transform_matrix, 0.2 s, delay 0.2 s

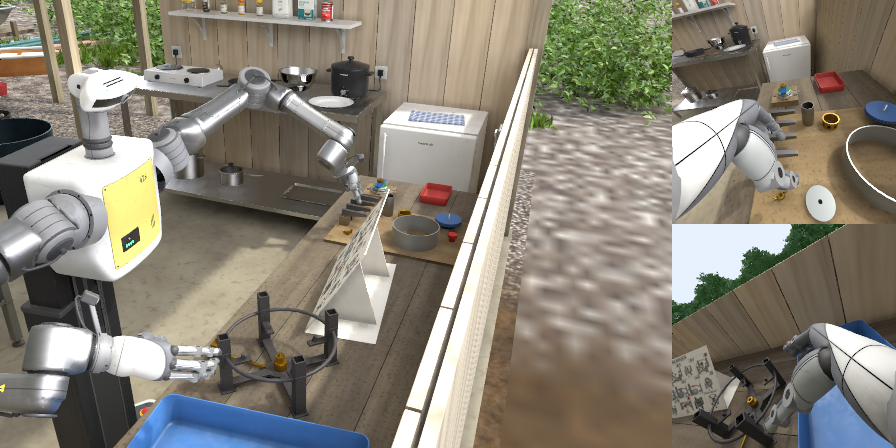R 430 -356 251, 20 84 -50, 97 -23 0, 104, tips 9 -10 133, 25 112 135, 7 113 135, -11 113 131. L 577 640 155, 40 7 -91, 18 -98 1, 35, tips 13 -15 134, 16 -87 135, 6 -47 80, -11 -44 72. Base. Camera 868 -1107 933, -19 87 -45, 97 22 3
right matrix: 0.115 0.972 0.204 0.430 0.484 -0.235 0.843 -0.356 0.867 0.002 -0.498 0.251; gripper: 0.104; thumb: 0.009 -0.010 0.133; index: 0.025 0.112 0.135; middle: 0.007 0.113 0.135; ring: -0.011 0.113 0.131
left matrix: 0.897 0.181 0.404 0.577 0.169 -0.983 0.065 0.640 0.409 0.009 -0.913 0.155; gripper: 0.035; thumb: 0.013 -0.015 0.134; index: 0.016 -0.087 0.135; middle: 0.006 -0.047 0.080; ring: -0.011 -0.044 0.072
base: 0.000 0.000 0.000

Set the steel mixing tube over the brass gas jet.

right matrix: 0.115 0.972 0.204 0.430 0.484 -0.234 0.843 -0.356 0.867 0.002 -0.497 0.251
left matrix: 0.802 0.428 0.416 0.615 0.380 -0.904 0.197 0.734 0.461 0.000 -0.888 0.146; gripper: 0.036
